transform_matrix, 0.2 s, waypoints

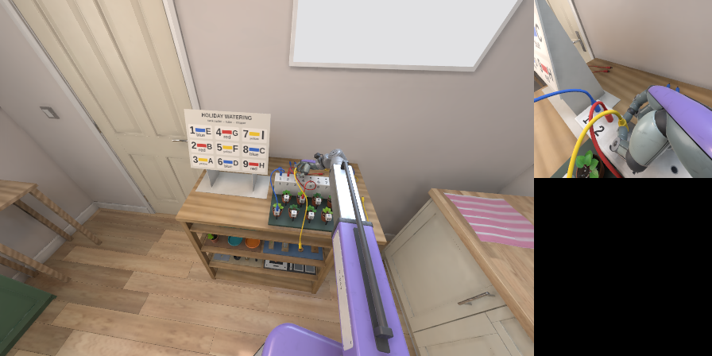R 770 282 1039, -49 52 -70, 81 57 -14, 0, tips 18 38 104, 19 59 104, 7 32 70, -8 29 63, -17 31 56. Base. Head 18 43. Camera 35 198 1686, 70 23 -68, 31 -95 0
matrix: -0.328 0.807 -0.492 0.770 0.631 0.574 0.522 0.282 0.703 -0.139 -0.697 1.039; gripper: 0.000; thumb: 0.018 0.038 0.104; index: 0.019 0.059 0.104; middle: 0.007 0.032 0.070; ring: -0.008 0.029 0.063; little: -0.017 0.031 0.056
base: 0.000 0.000 0.000
head: 0.320 0.744

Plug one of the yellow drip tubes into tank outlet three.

matrix: -0.325 0.807 -0.493 0.770 0.633 0.573 0.520 0.281 0.703 -0.143 -0.697 1.031; thumb: 0.023 0.064 0.080; index: 0.024 0.036 0.086; ring: -0.008 0.029 0.062; little: -0.016 0.031 0.057
